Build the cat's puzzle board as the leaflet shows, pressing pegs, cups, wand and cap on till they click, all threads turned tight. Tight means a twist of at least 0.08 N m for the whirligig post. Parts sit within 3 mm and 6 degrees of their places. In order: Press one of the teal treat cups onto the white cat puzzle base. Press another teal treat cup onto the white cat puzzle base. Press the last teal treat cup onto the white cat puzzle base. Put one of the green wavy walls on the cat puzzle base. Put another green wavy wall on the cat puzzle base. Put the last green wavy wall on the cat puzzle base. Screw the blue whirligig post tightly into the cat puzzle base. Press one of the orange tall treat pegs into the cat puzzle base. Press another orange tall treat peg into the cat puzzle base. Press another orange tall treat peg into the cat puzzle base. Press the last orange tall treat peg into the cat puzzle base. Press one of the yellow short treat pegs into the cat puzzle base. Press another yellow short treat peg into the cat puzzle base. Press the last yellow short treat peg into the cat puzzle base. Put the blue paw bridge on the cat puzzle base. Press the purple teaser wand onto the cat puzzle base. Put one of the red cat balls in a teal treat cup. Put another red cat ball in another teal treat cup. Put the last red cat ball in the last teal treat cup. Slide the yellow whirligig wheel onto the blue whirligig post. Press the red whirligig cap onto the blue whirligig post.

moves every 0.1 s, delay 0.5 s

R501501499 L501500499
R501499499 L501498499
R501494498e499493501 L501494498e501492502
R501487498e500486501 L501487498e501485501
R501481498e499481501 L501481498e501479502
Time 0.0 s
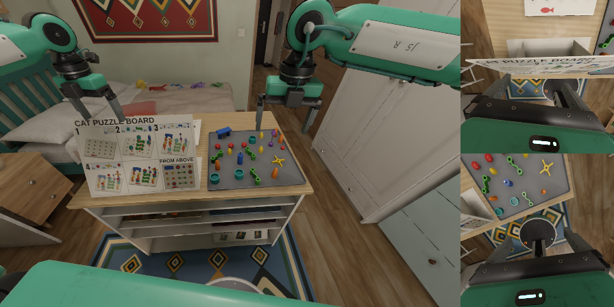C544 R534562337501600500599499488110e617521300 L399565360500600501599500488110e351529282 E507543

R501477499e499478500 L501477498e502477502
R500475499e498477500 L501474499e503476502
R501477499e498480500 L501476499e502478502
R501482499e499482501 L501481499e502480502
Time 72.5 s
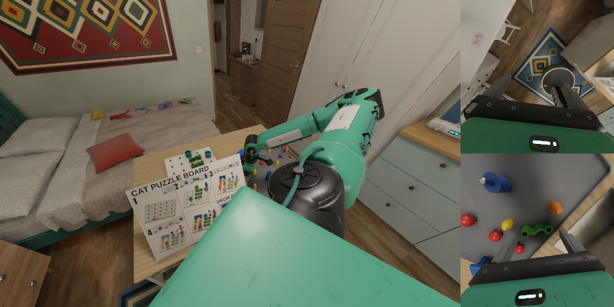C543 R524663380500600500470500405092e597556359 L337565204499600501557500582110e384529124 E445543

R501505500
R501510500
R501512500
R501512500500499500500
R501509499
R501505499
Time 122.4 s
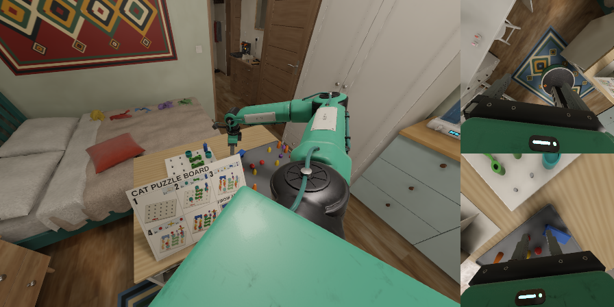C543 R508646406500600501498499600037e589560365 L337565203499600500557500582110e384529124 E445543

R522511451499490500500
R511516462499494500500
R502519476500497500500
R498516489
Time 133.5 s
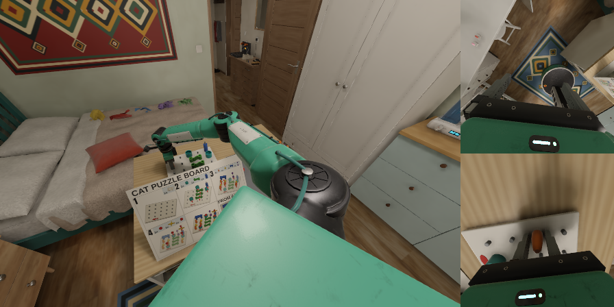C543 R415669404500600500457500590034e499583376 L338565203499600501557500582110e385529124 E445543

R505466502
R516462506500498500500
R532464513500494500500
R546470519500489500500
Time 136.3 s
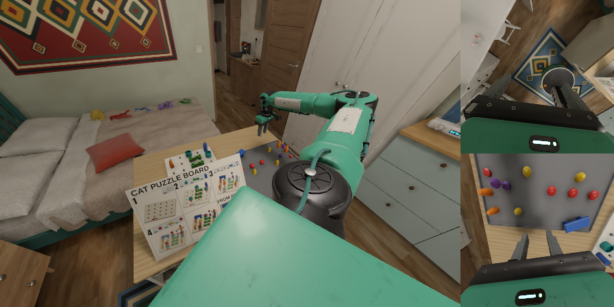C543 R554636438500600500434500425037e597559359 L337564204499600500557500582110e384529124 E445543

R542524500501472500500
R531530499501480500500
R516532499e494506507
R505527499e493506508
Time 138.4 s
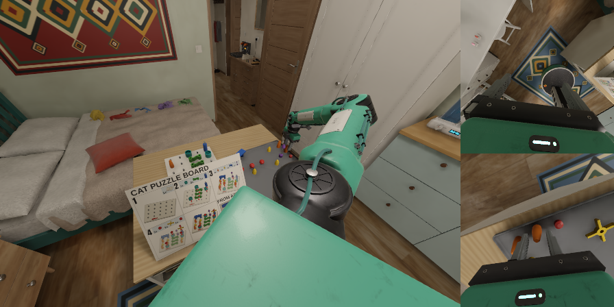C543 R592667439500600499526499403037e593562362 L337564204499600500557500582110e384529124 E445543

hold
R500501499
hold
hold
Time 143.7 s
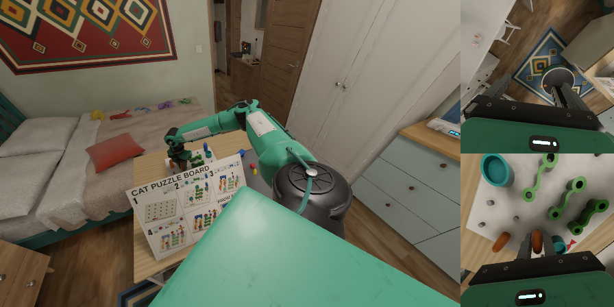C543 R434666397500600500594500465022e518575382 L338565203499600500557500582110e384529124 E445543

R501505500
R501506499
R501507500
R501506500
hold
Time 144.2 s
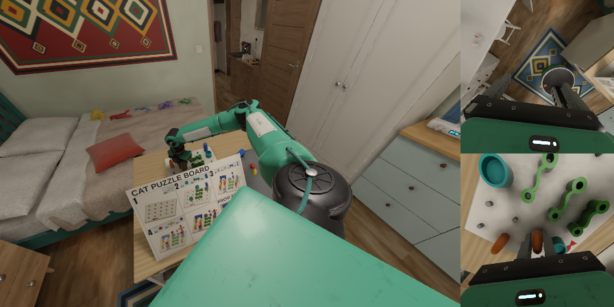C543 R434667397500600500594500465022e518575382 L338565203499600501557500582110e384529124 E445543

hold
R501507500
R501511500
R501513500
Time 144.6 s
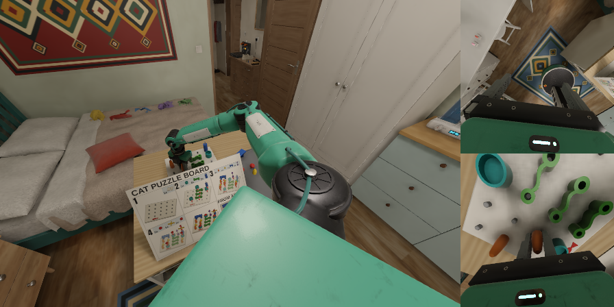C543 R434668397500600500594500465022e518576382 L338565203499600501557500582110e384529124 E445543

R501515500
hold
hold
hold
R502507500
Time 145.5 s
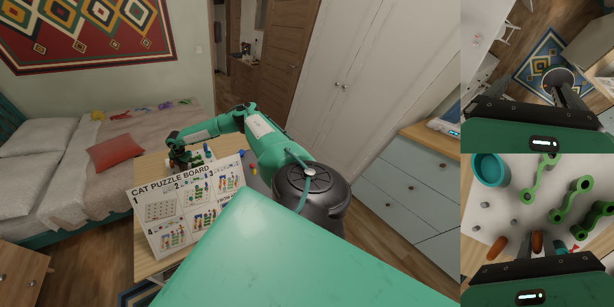C543 R433670398500600500594500465022e516578383 L337565204499600501557500582110e384529125 E445543

R501498500
hold
hold
R501498500500500500513
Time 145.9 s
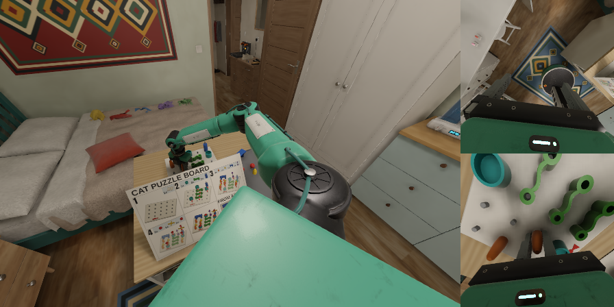C543 R434670397500600500594500465022e518577382 L337565203499600500557500582110e384529124 E445543

hold
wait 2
R501498499
R501491499
R501479499
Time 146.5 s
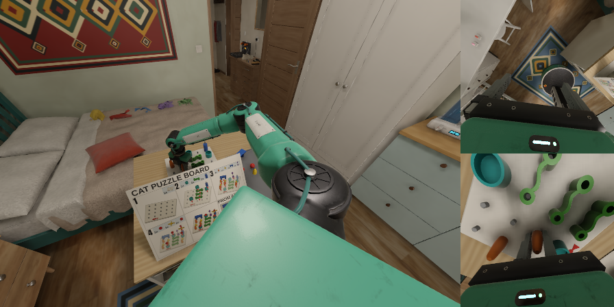C543 R434669397500600500594500465035e518577382 L338565203499600500557500582110e385529124 E445543

R501468499
R504464501
R511471504
R524479508500504500500
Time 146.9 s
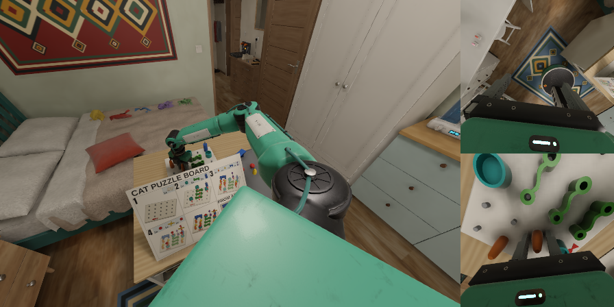C543 R434668397500600500594500465035e518576382 L338565203499600500557500582110e385529124 E445543

R540485514500509500500
R552490519500512500500
R557493520499514500500
R559495521499515500503e546493495
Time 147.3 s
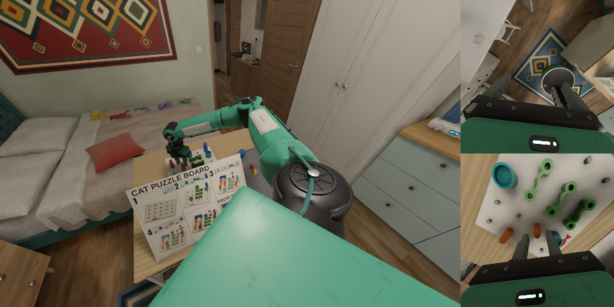C543 R435654398500600500594500465035e524570383 L338565203499600501557500582110e385529124 E445543

R559497521500516500500e544492493
R558498520500516500500
R558498520500516500500
R559498521500516499500
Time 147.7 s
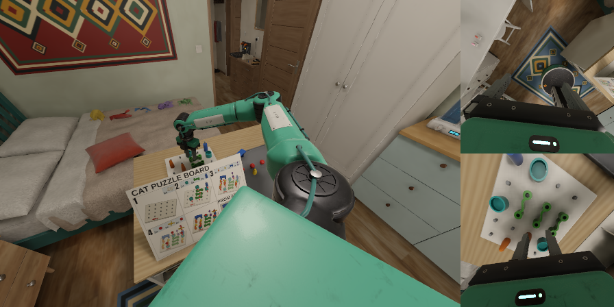C543 R453648404500600500588500452035e543567383 L338565203499600501557500582110e384529124 E445543

R559500521500516499500
R558501521500516500500
R558501521500516500500
R559501521500516500500
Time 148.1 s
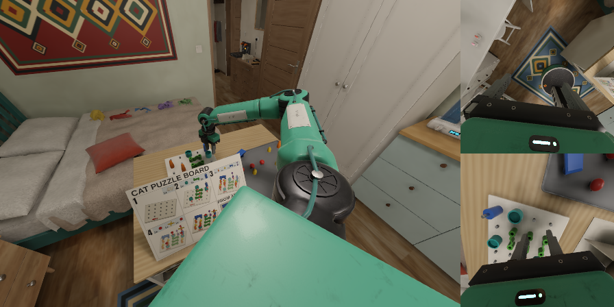C543 R479646413500600500574500432038e564564379 L337565203499600500557500582110e384529124 E445543

R559501521500516500500
R558501520500515500500
R557503520500514499500
R558503521500514499500
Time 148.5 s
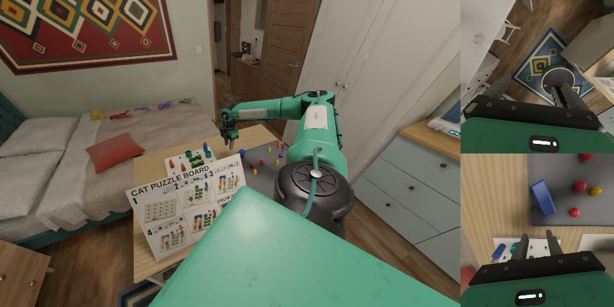C543 R505646423500600500555500416038e580563372 L337565203499600500557500582110e384529124 E445543

R559504521500515500500
R558505520501514500500
R558506520501513500500
R556507519500511500500
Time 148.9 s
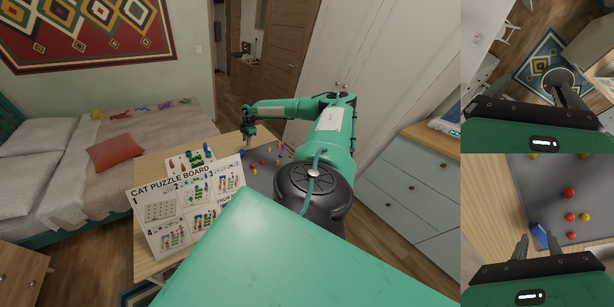C543 R531646432500600500533500406038e589561366 L337565203499600500557500582110e384529124 E445543

R555509519500509499500
R547512516501506499500
R534513512
R522512507
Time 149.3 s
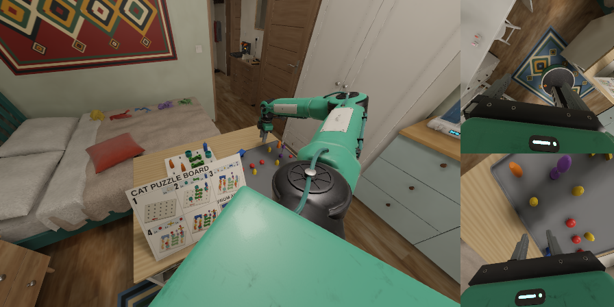C543 R556648441500600500512500401038e593560363 L337565203499600500557500582110e384529124 E445543

R510509502
R503505500
R501502499
hold
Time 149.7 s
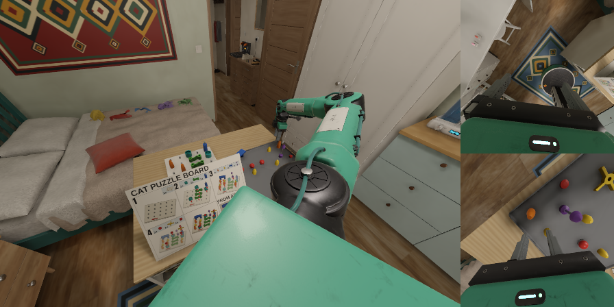C543 R578653449500600500500500400038e589561365 L337564204499600500557500582110e384529124 E445543

hold
hold
hold
R499500498
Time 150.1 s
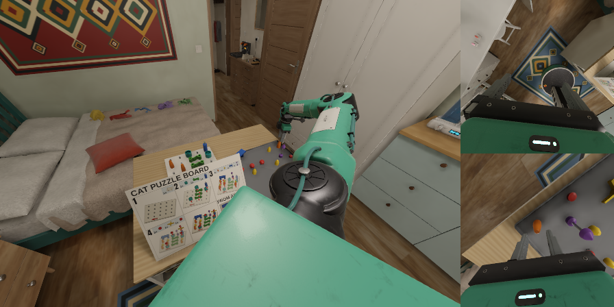C543 R583656451500600500500500400038e587562367 L337565204499600500557500582110e384529124 E445543

hold
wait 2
R501506499
R501514499
R500523499
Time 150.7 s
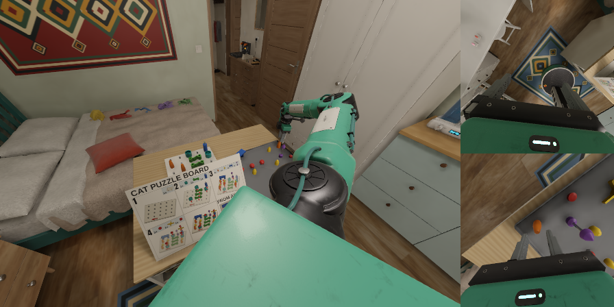C543 R582656451500600500500500400038e588562366 L337565203499600500557500582110e384529124 E445543

R500528499
R500527499
R501522498
R501514498
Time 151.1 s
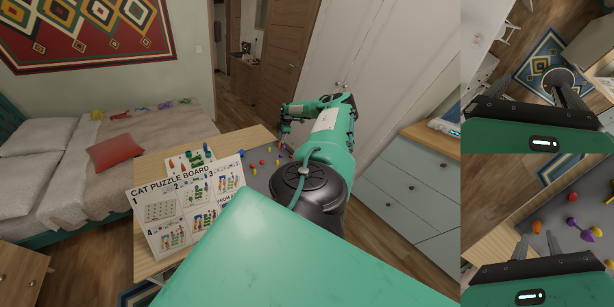C543 R582659451500600500500500400038e586563368 L337565204499600500557500582110e384529124 E445543

R500507499
R501503499
hold
hold
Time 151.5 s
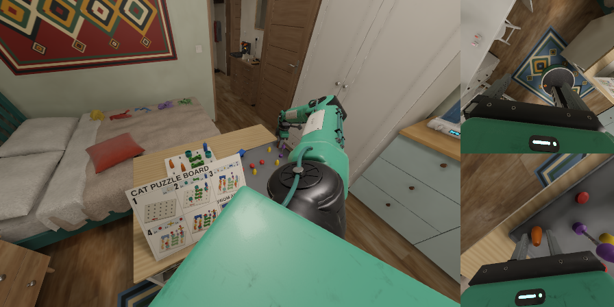C543 R583670450500600500500500400038e580568371 L337565203499600500557500582110e384529124 E445543

R500500499500500500462
hold
hold
hold
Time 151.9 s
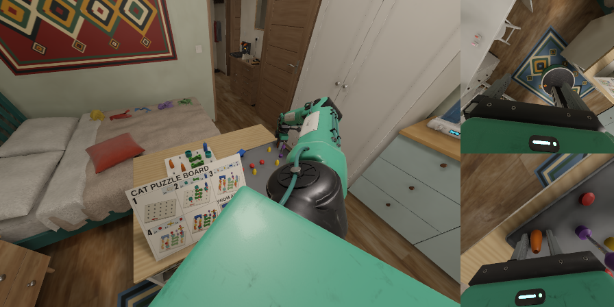C543 R583672451500600500500500400038e579569371 L337565203499600500557500582110e384529124 E445543

hold
hold
R500493499
R498484498500501500500
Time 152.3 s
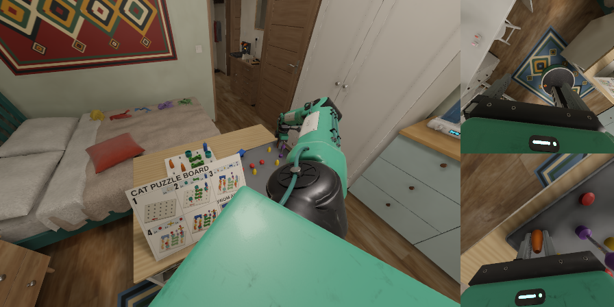C543 R583672451500600500500500400023e579569372 L337565203499600500557500582110e384529124 E445543

R489474494500503500500
R477468488500506500500
R464470481500513500500
R453476477500519501500
R447482475499522501500
R446486474499524501500
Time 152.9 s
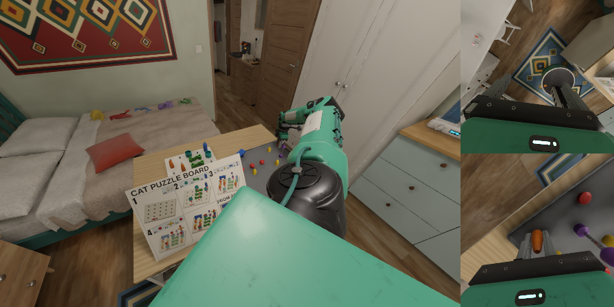C543 R582668450500600500499500400023e584565369 L337565203499600500557500582110e384529124 E445543

R445490473499526500500
R446492473499526500500
R445493473500526501500
R445494473500527501500
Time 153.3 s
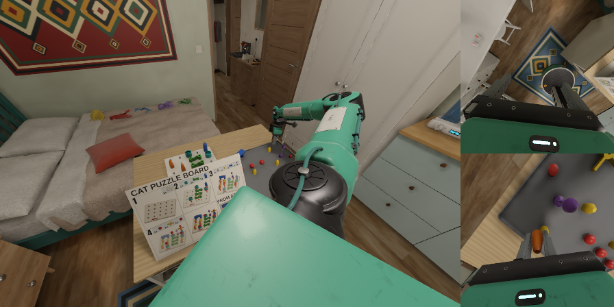C543 R564656442500600501477501403023e592560363 L337565204499600500557500582110e384529124 E445543

R444496472499527501500
R444497473499527500500
R445497473499526500500
R445498473499526500500
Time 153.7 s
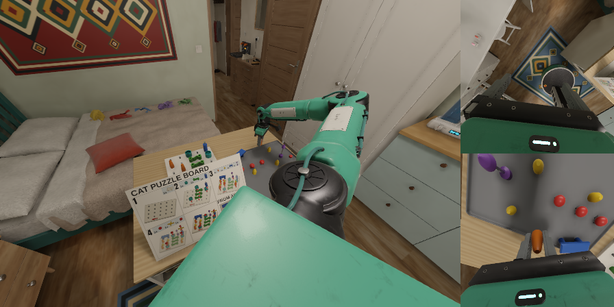C543 R540651431501600500442501419023e591559364 L337565204499600500557500582110e384529124 E445543

R445499473500527501500e472507517
R445500473500526501500e468505517
R445500473500525500500
R446501473499525500500
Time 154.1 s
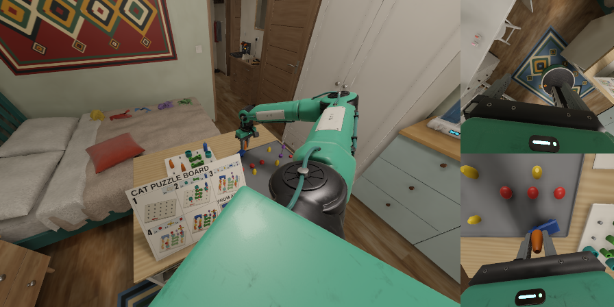C543 R515649420501600500414500449023e584562369 L337565204499600500557500582110e384529124 E445543

R446503473499525500500
R445503473500524500500
R445504473500523500500
R446506473500522501500
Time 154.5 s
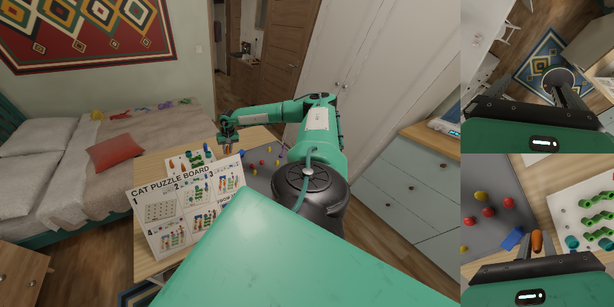C543 R490649408500600500401500486023e570566376 L337565203499600500557500582110e384529124 E445543

R446508473500521501500e448508506
R447509474499519500500
R448513475499515500500
R453518476500511501500
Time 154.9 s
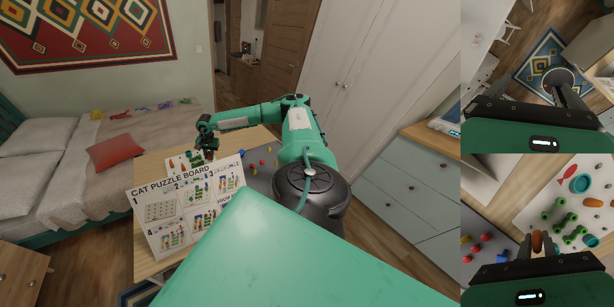C543 R466649397501600500403501523023e551570382 L337565203499600500557500582110e384529124 E445543

R464520482
R478520489
R490516494500500500500
R497510498
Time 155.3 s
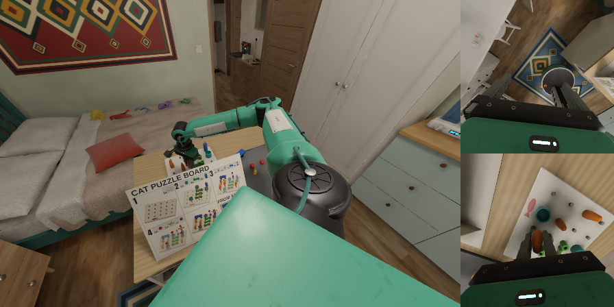C543 R441653386501600499414501551023e528575383 L338565203499600500557500582110e384529124 E445543

hold
hold
hold
R501501499
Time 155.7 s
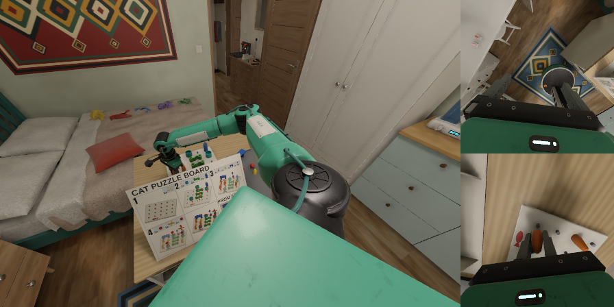C543 R427662379500600500418500557023e516580381 L338565203499600500557500582110e385529124 E445543

hold
R502501500
hold
R502501500
hold
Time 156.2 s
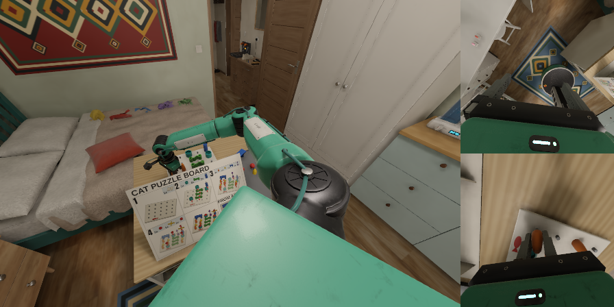C543 R427663379500600500418500557023e516581381 L338565203499600501557500582110e384529124 E445543

hold
R501502500
R501504499
R501504499
hold
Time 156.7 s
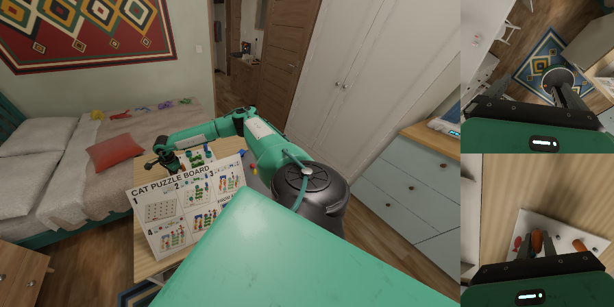C543 R427664379500600500418500557023e516581381 L338565203499600501557500582110e384529124 E445543

R501501500
hold
R501501500
hold
R501501499
